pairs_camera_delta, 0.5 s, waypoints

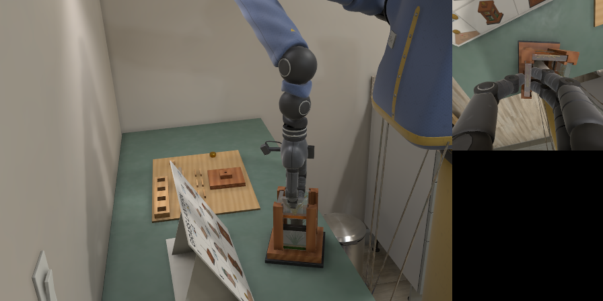R 180 125 1277, 5 90 43, 24 -42 87, 7, tips 0 -15 177, 15 14 178, -15 15 178. Base. Camera 850, -6 -91 -41

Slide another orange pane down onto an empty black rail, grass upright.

position x=+1 y=+20 z=+8 rotation rx=-0.1 ry=+0.0 rz=+0.1 grip=-7 thumb thumb_x=+0 thumb_y=+15 thumb_z=-6 index index_x=+0 index_y=-13 index_z=-5 middle middle_x=+0 middle_y=-11 middle_z=-4 | base forward=+0 left=+0 turn_left=+0.0
